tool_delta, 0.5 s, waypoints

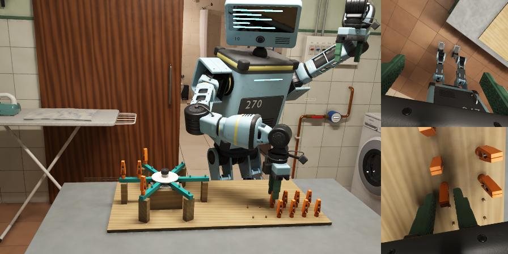R 309 519 1032, 0 100 0, 13 0 -99, 27. L 639 72 1355, 0 100 0, -88 0 -48, 110. Base. Camera 1445, 1 27 96, 100 -4 0

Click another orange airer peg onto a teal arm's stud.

R500500503500500500473 L500500500 B500500500
